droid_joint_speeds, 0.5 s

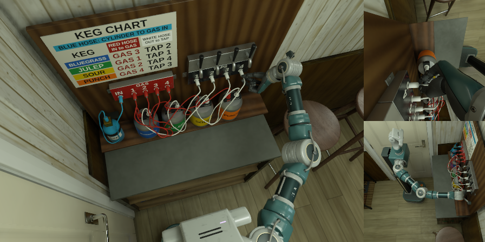R joints 82 40 -58 45 -88 87 -51, 731 -289 1122, 52 76 -39, -27 -29 -92, 2, tips 15 35 125, 24 51 126, 6 53 126, -10 40 66, -21 39 59. Torso joints 758. Base. Camera 112 59 2057, 42 -4 -91, -10 -100 0

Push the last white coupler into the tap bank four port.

[0.08, -0.16, -0.03, -0.30, -0.03, 0.00, -0.13, 1.00, 0.000, 0.017, -0.006, -0.004, -0.005, -0.003, -0.001, -0.005, -0.005, 0.000, 0.000, -0.006, 0.001, 0.002, -0.004, 0.000, -0.001, 0.000, -0.004]
